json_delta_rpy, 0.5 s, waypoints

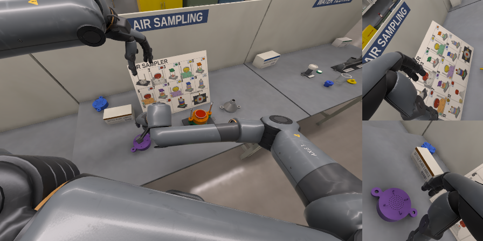R 373 225 101, 0 0 -100, 51 86 0, 96, tips 16 -13 122, 29 106 123, 6 107 124, -13 40 66. L 500 238 355, 1 0 -100, -98 17 -1, 70, tips 16 -3 124, 27 -90 125, 6 -90 125, -13 -40 67. Base. Camera 121 15 591, 57 12 -81, 20 -98 0

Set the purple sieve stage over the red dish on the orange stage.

{"right": {"position": {"x": -24.3, "y": 43.1, "z": -35.3}, "rotation": {"roll": 0.4, "pitch": 0.1, "yaw": 5.1}, "thumb": {"thumb_x": 0.1, "thumb_y": 0.0, "thumb_z": 0.0}, "index": {"index_x": -0.2, "index_y": -0.1, "index_z": 0.1}, "middle": {"middle_x": 0.0, "middle_y": 0.2, "middle_z": 0.0}, "ring": {"ring_x": -0.2, "ring_y": -0.1, "ring_z": -0.3}}, "left": {"position": {"x": -0.3, "y": -0.4, "z": 0.1}, "thumb": {"thumb_x": 0.0, "thumb_y": -0.1, "thumb_z": 0.0}, "index": {"index_x": 0.2, "index_y": -0.2, "index_z": 0.0}, "middle": {"middle_x": 0.0, "middle_y": -0.2, "middle_z": 0.0}, "ring": {"ring_x": -0.2, "ring_y": 0.0, "ring_z": 0.1}}, "base": {"forward": -0.2, "left": 0.0, "turn_left": 0.0}}
